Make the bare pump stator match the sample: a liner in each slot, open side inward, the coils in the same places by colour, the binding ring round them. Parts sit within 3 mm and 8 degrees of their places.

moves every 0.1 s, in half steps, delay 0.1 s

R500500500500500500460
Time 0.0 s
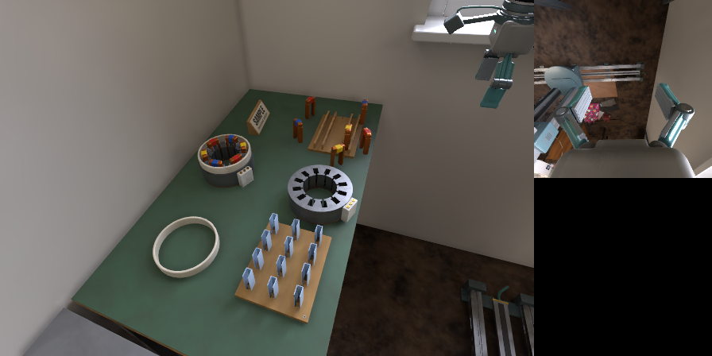C545 R598579375500600500538500593096e601529351

R486502487500500500460
R466504469500500500460
R439508442500500500460
R417510419500500500460
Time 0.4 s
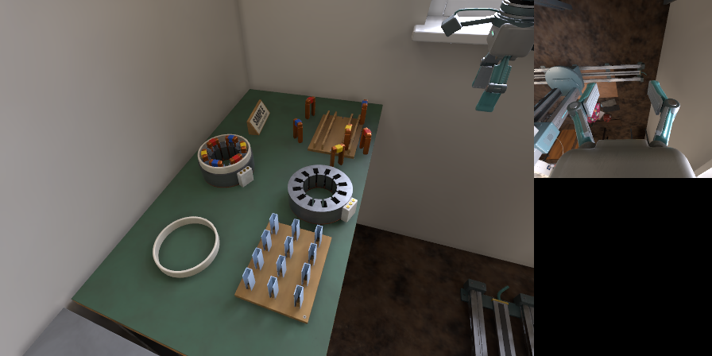C545 R595580372500600500538500593070e600530349

R404512404500500500469
R396514398
R394514397
R392514396
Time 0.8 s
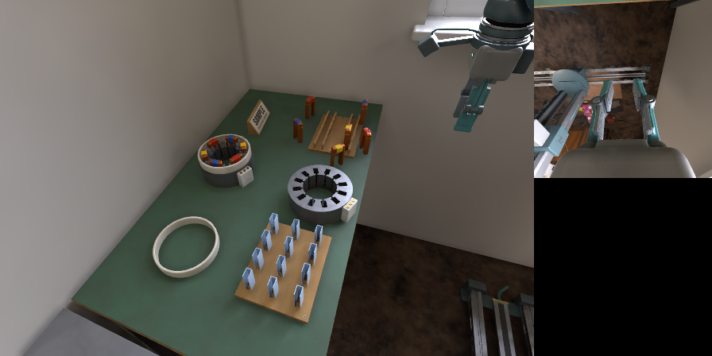C545 R580581357500600500538500593032e587532336

R392514396
R393514394
R393516394
R393516394
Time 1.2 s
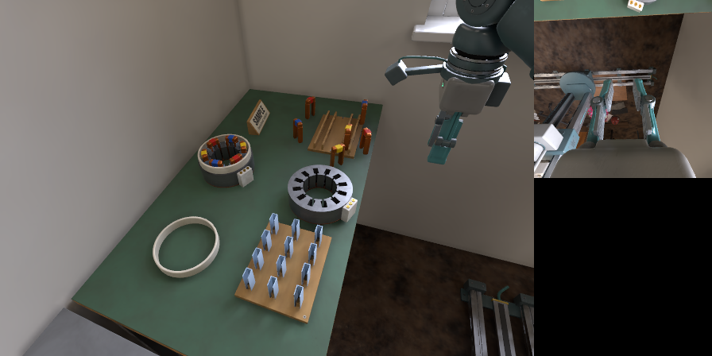C545 R562584340500600500538500593032e572534320

R392514396
R394514397
R394514397
R394514397
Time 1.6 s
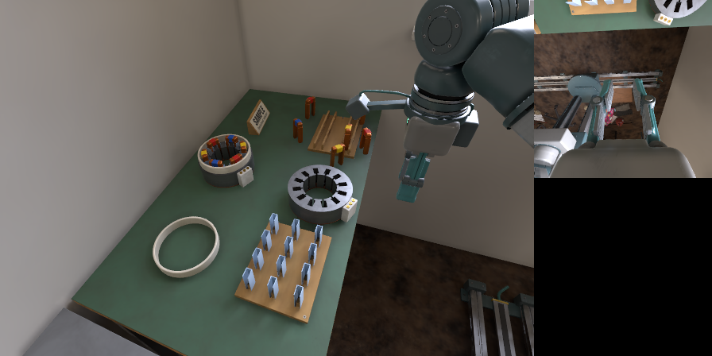C545 R545586323500600500538500593032e557536304

R392514396
R392514396
R393516394
R393516394
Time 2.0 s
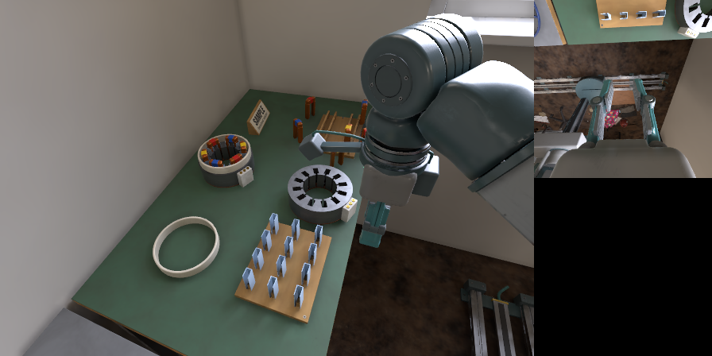C545 R528588306500600500538500593032e542539288

R393516394
R394514397
R405514406
R420516422
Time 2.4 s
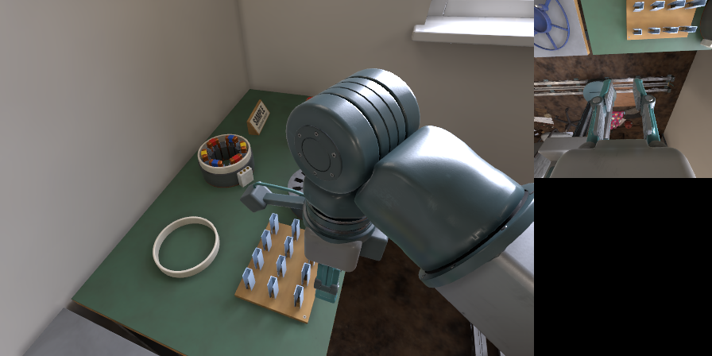C545 R510591290500600500538500593032e528541273

R445514448
R470510470
R488504488
hold
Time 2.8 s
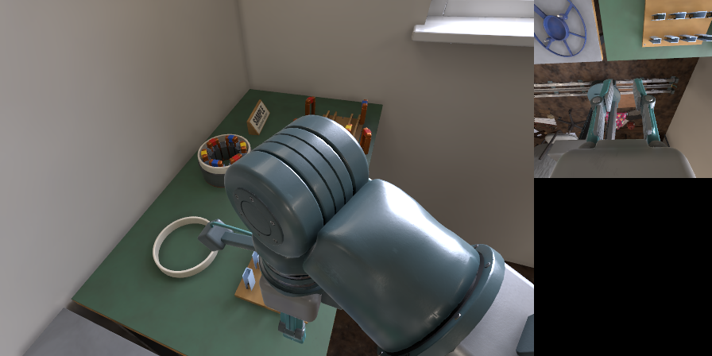C545 R502593281500600500538500593032e519543264

hold
hold
B500498500
B500493500
B500485500
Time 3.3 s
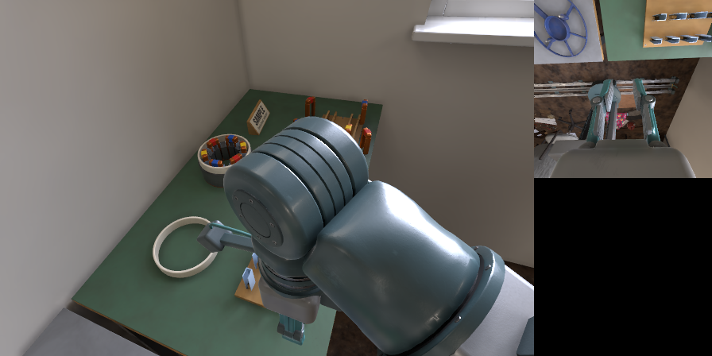C545 R502593281500600500538500593032e519543264

B500476500
B500468500
B500462500
B500456500
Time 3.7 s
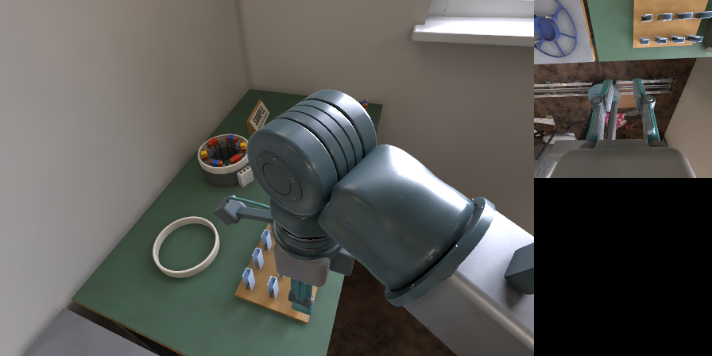C545 R506593291500600500538500593032e522543272

B500450499
B500444499
B500439500
B500434500
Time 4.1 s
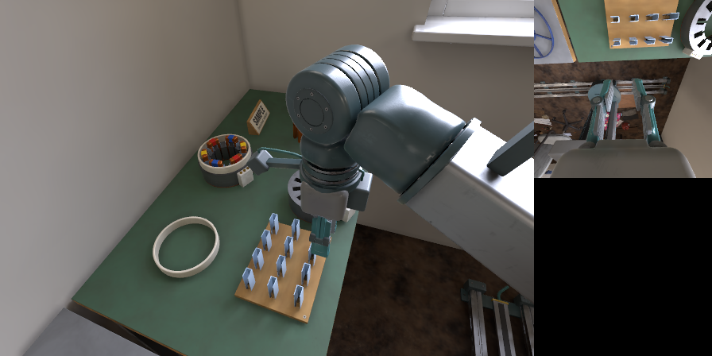C545 R514593311500600500538500593032e530543292

B500431500
B501429499
B501427500
B500426500
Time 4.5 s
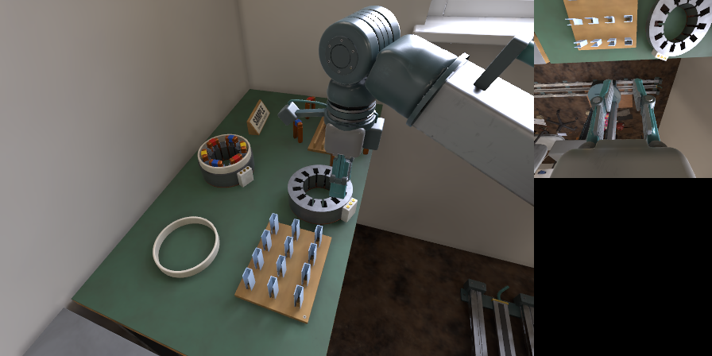C545 R525593339500600500538500592032e541543318

B500426500
B500427499
B500428499
B501431500
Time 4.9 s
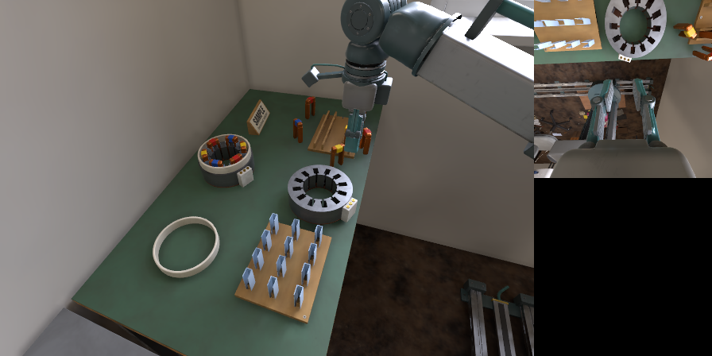C545 R537593368500600500538500592032e553543347

B501434500
B500438500
B500443499
B500448499
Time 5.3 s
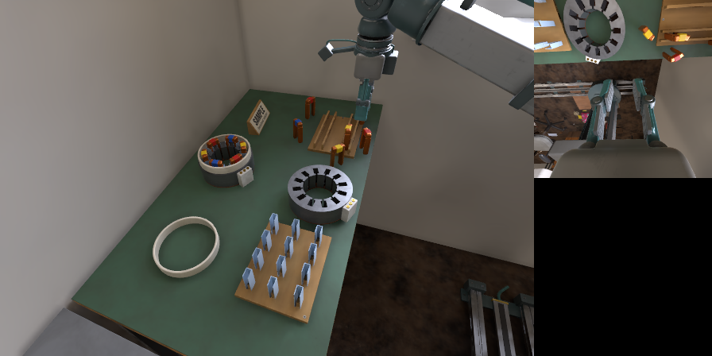C545 R548593393500600500538500592032e563543373

B500454500
B500460500
B500467500
B501475500
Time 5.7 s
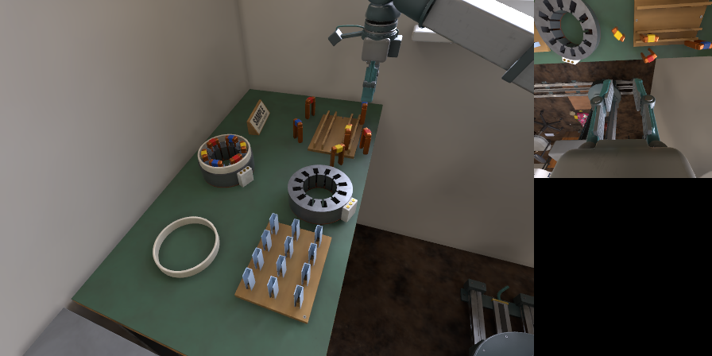C545 R555593411500600500538500592032e571543392

B501483500
B500490500
hold
hold
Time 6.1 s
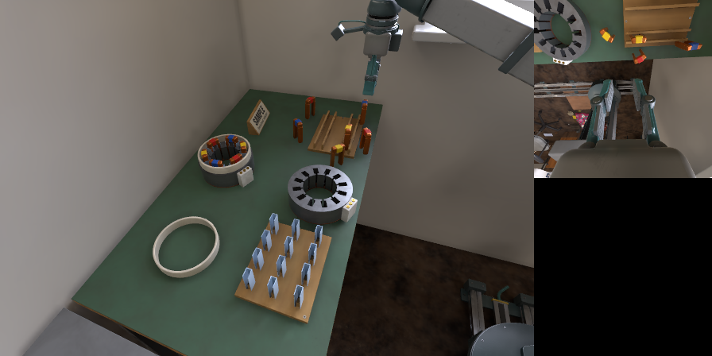C545 R557593417500600500538500592032e574543400

hold
R482510481
R461520462
R433534436
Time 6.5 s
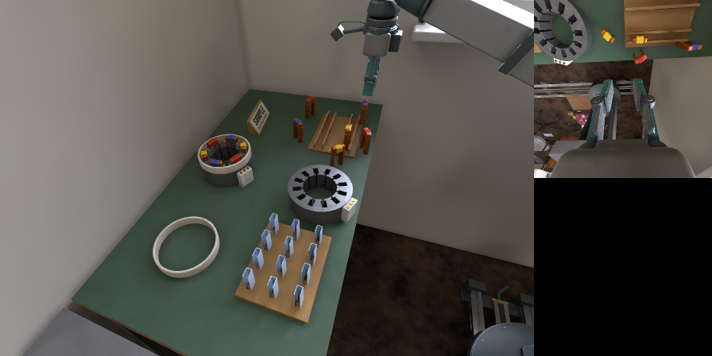C545 R556594415500600500538500592032e574543399

R415544418
R406548408
R402550403
R401552401
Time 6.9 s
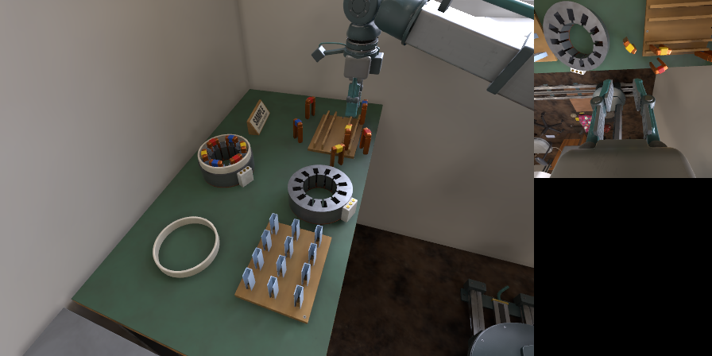C545 R543600403500600500538500592032e563549389

R401552401
R400552402
R400552402
R400550402
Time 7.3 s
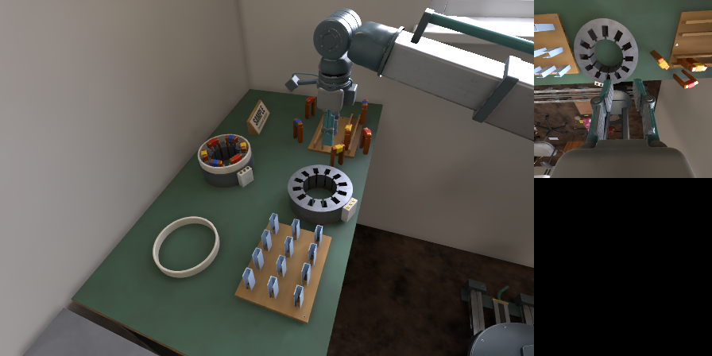C545 R526609387500600500538500592032e549556375

R400550402
R401552401500498500500
R401552401
R401552401
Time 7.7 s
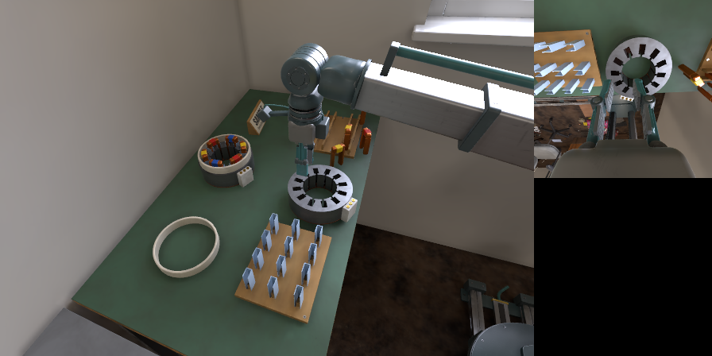C545 R510617371501600500538499593032e534563362

R403550404
R415546418499500502500
R433540436
R459526461
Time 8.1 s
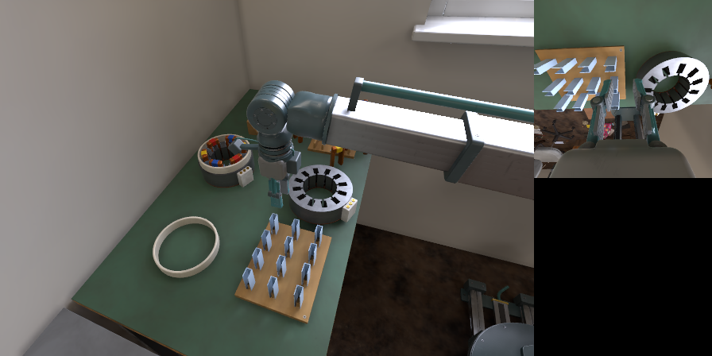C545 R495625356501600501538499593032e520570349

R481514480
hold
hold
hold
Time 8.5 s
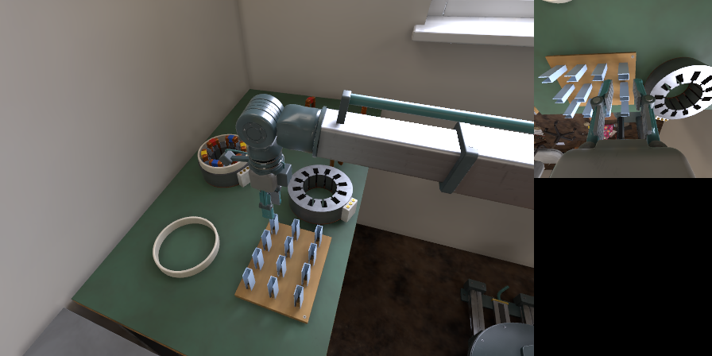C545 R492628353500600500538500593032e515573345

R500522500
R502544501
R502558501
R502554501
R500536500
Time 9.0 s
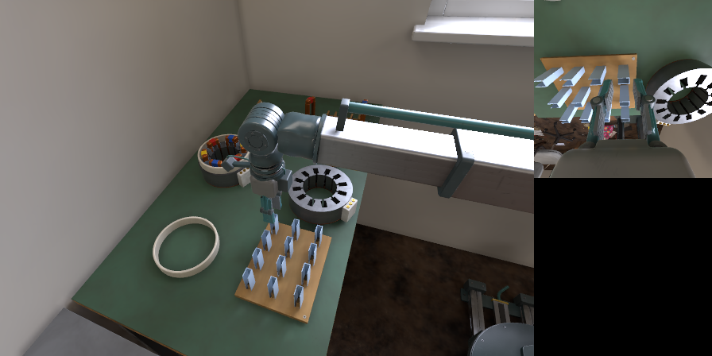C545 R492633353500600500538500593032e515578345

hold
hold
hold
hold
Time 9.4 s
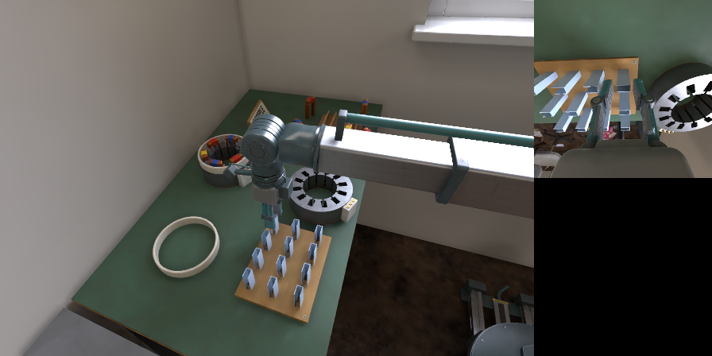C545 R492638353500600500538500593032e515582345

R500500500500500500483
hold
hold
hold
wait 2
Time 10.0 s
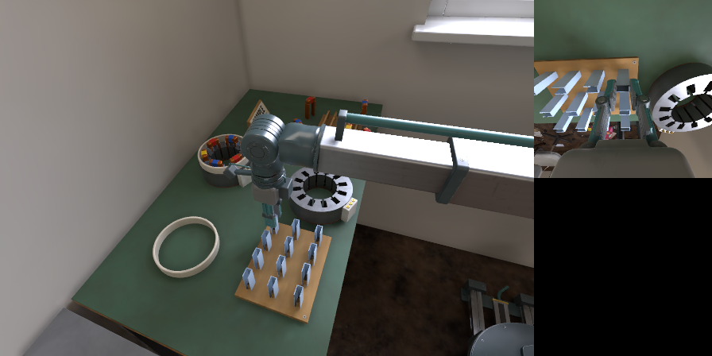C545 R492638353500600500538500593021e515582345

R500488500
R500468500
R508446515500490500500
R522428539500470500500
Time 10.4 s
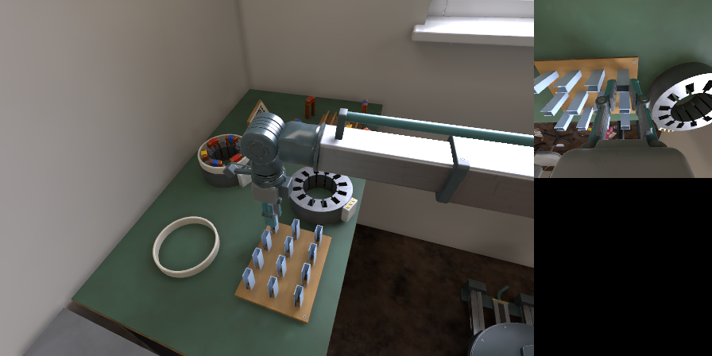C545 R492636353500600500538500593020e515580345

R539430567500448500500
R553442591500430500500
R562462604500420500500
R565476612500414500500
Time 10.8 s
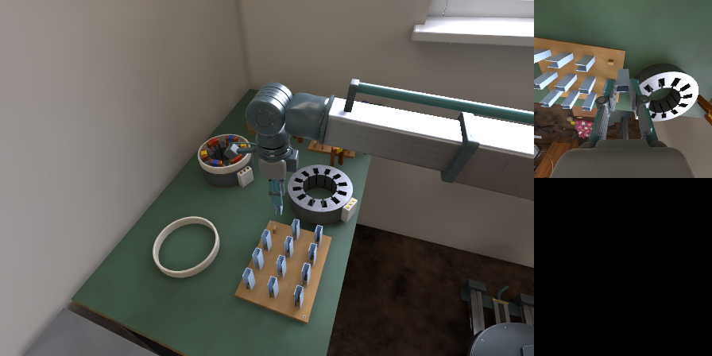C545 R497625361500600500515500599020e520571352

R568486615500412500500
R567492617501412498500
R562500608501424498500
R553504591501446498500
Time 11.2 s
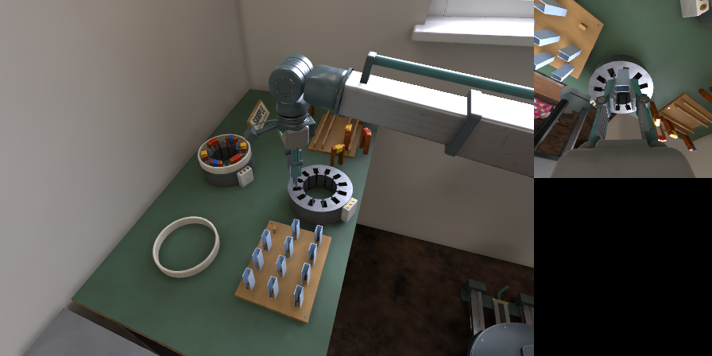C545 R507622379500600499468500595020e530568368

R537508562500470500500
R521506534502486501500
hold
hold
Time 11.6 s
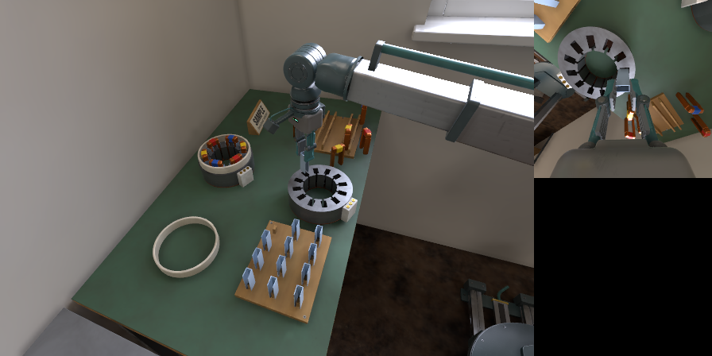C545 R514623391500600499446500584020e535569379

hold
hold
R499510502498500499500
R499520502496500498500
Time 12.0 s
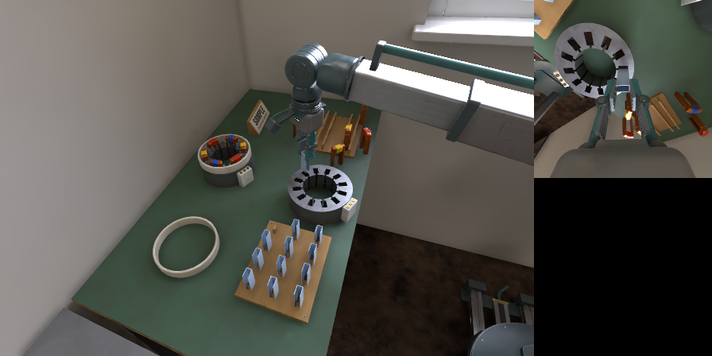C545 R515623392500600500446500584020e536569379

R499526502
R499524502
R500524500498500499500
R500528500
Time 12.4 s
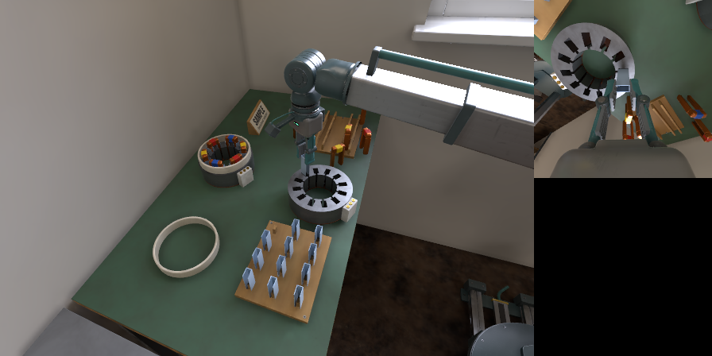C545 R514627392501600499446501584020e535572380

R500538500
R500546500
R500550500
R500548500
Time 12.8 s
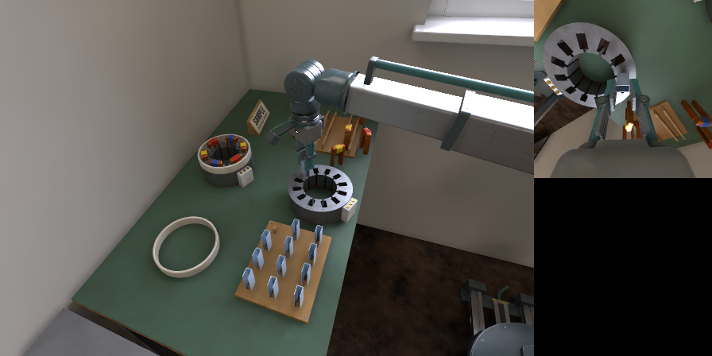C545 R514633392501600498446502584020e535577380

R500540500
R500528500
hold
hold
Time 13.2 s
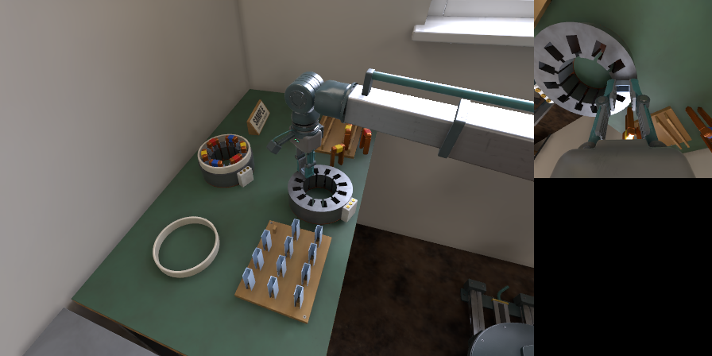C545 R514639392501600498446502584020e535583380

hold
hold
hold
R500502500500500500511
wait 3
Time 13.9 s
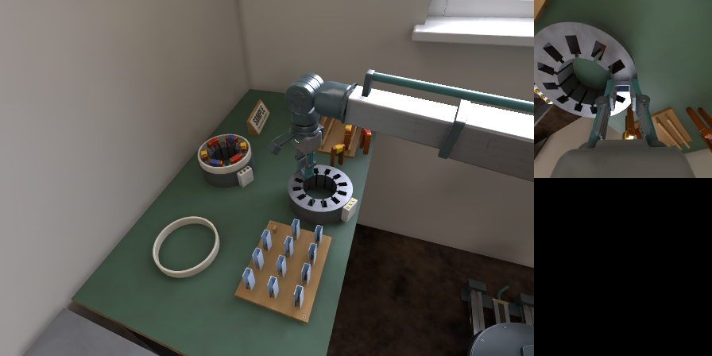C545 R514639392501600498446502584022e535583380

hold
hold
R499486497500502500500
R499460493500504500500
R495440469501518498500
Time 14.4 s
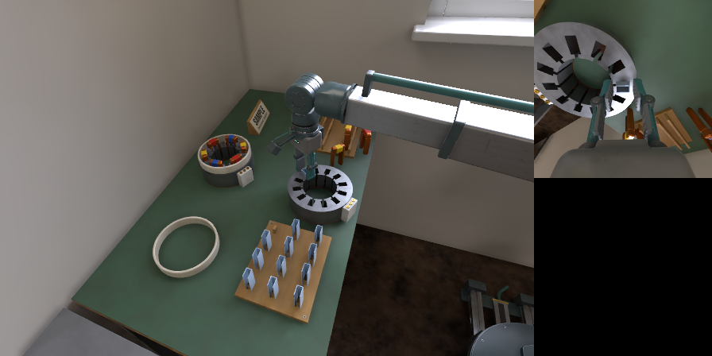C545 R514639392501600498446502584032e535583380

R486436431503540499500
R476448396503564499500
R471466369502582501500
R469484359502592501500
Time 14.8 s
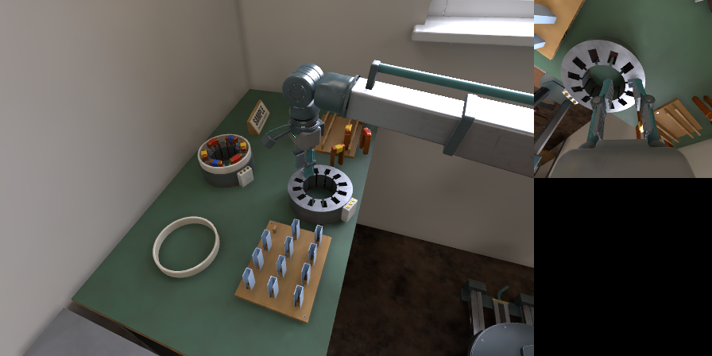C545 R513630384501600499461501592032e534575372

R468498355502596501500
R469516359500590500500
R471534369500580500500
R478546397500560500500
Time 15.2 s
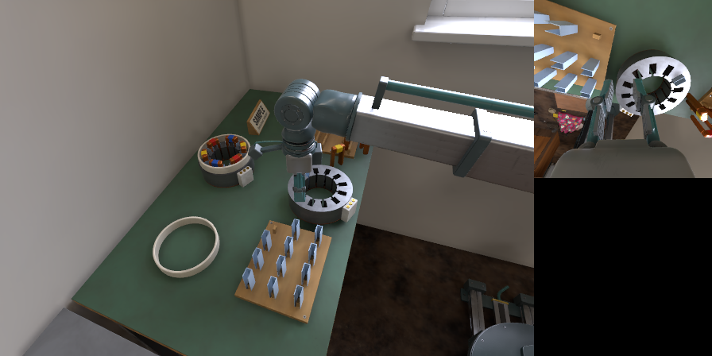C545 R507628361500600500512500599032e530574352

R486552436500536500500
R494544471
hold
hold
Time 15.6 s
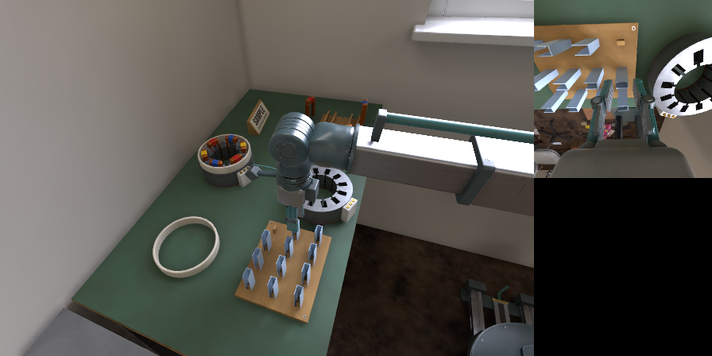C545 R505636348501600501537499593032e528580340

hold
R500500500
hold
R500500500500500500483
hold
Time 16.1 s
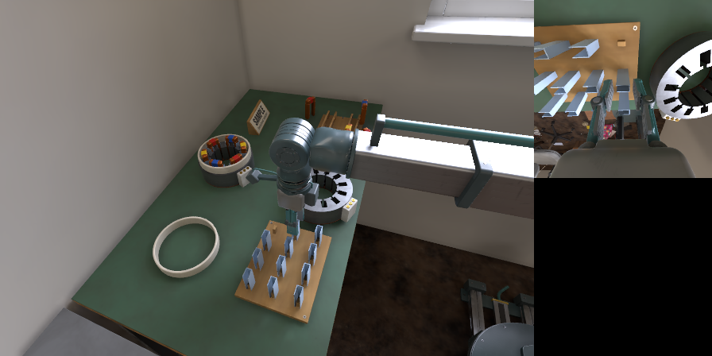C545 R505638348500600500537500593032e528582340

hold
hold
R500496500
R500478500
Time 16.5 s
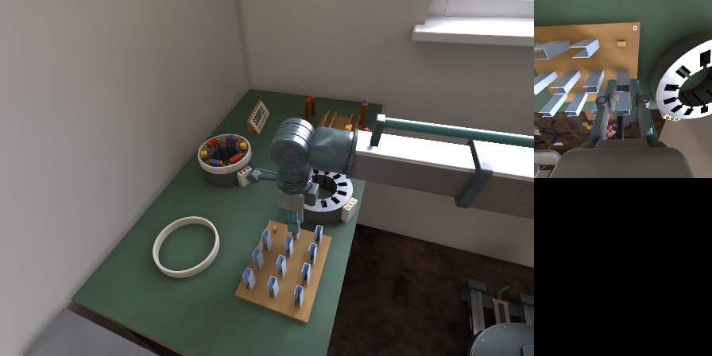C545 R505638348500600500538500593020e528582340

R501454507500498500500
R512430532500490500500
R523418564500482500500
R537428597500472500500
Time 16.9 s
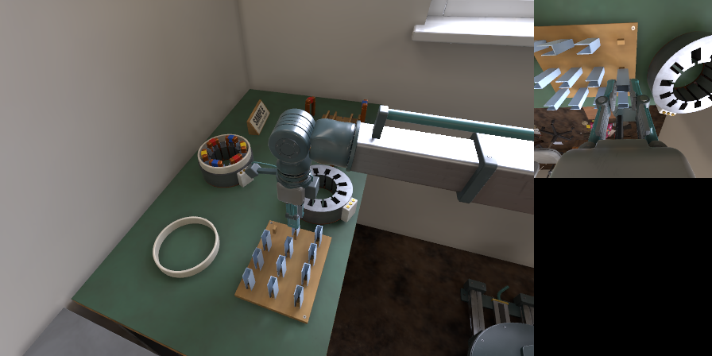C545 R505632349500600500536500593020e528577341

R544446618500466500500
R549466631500462500500
R552480639500460500500
R553492642500460500500
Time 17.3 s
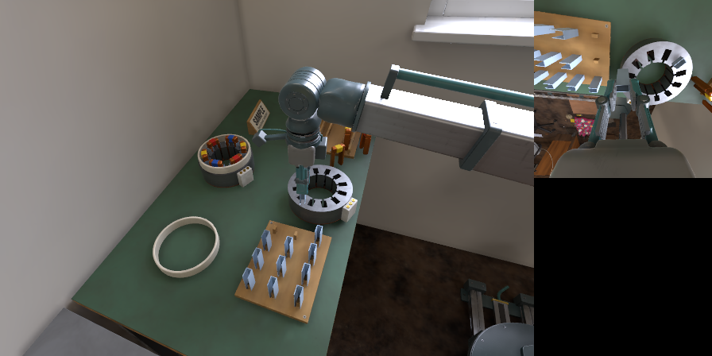C545 R511622366500600500520500598020e534568356

R551500636500464500500
R543510615500472500500
R533516590502482501500
R520516556
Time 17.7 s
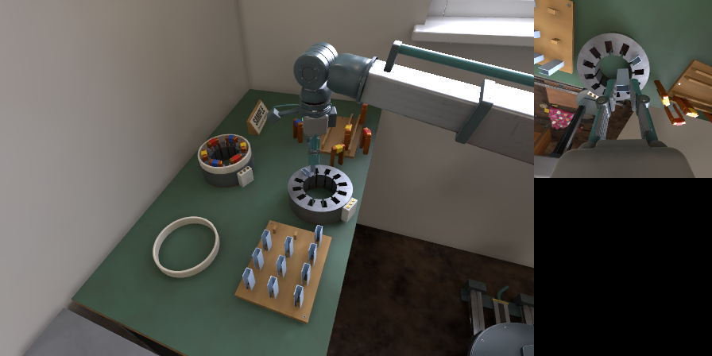C545 R519621388500600499499501600020e541567375

R511510527
hold
R502500501501500498500
R500500500
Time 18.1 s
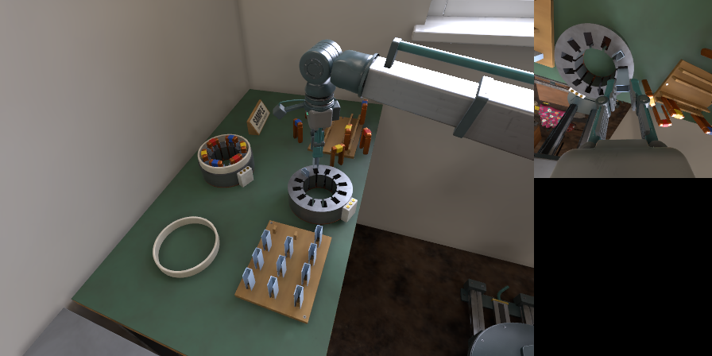C545 R522623395500600500495500600020e543569381

hold
R500506500
R501514498
R501522498
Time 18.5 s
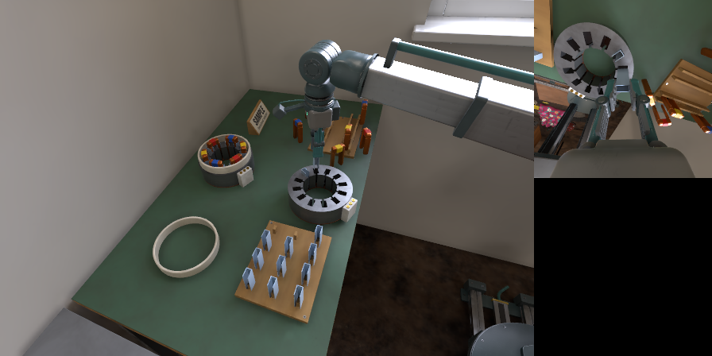C545 R522623395500600500495500600020e543569381

R501522498
R500524500
R500526500
R500532500
